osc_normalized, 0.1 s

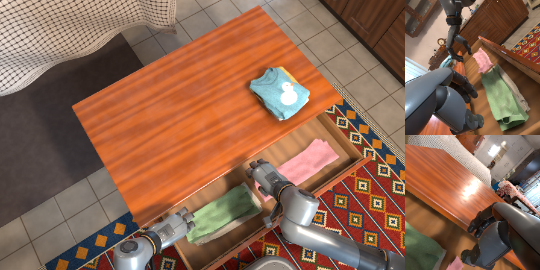R 466 -141 812, 14 0 -99, 99 -2 14, 33, tips 17 21 124, 26 71 125, 6 72 125, -15 72 121. L 472 132 810, 16 -19 -97, -3 98 -19, 32, tips 17 -22 123, 26 -71 125, 6 -71 125, -15 -72 121. Base. Camera 348 119 1834, 31 -18 -93, -53 -85 -1

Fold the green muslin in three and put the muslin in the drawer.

[0.000, 0.000, 0.000, 0.000, 0.000, 0.000, 0.30, 0.000, 0.000, 0.000, 0.000, 0.000, 0.000, 0.000, 0.000, 0.000, 0.000, 0.000, 0.000, -0.004, -0.009, -0.011, -0.002, 0.010, 0.073, 0.33, 0.000, 0.000, 0.000, 0.000, 0.000, 0.000, 0.000, 0.000, 0.000, 0.000, 0.000, 0.000, 0.000, 0.000, 0.000]
